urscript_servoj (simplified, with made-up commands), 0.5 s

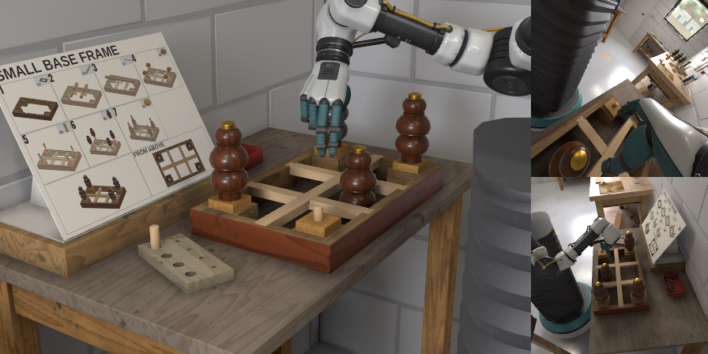R joints 12 51 106 91 -98 -65, 385 -340 163, 0 0 -100, 3 100 0, 84, tips 15 -3 124, 24 96 126, 6 96 125, -10 40 66, -22 39 60. Torso joints 404. Base. Camera 179 951 566, 23 -91 -34, -97 -24 -1
servoj([0.2173, 0.8870, 1.8519, 1.5800, -1.7188, -1.1380])
rq_move(33)
set_thumb([0.015, -0.003, 0.124])
set_index([0.024, 0.096, 0.126])
set_middle([0.006, 0.096, 0.125])
set_ring([-0.010, 0.040, 0.066])
set_little([-0.022, 0.039, 0.060])
set_torso([0.404])
set_base([0.000, 0.000, 0.0000])

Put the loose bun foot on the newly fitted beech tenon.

servoj([0.1798, 1.0277, 1.7556, 1.7210, -1.7839, -1.4165])
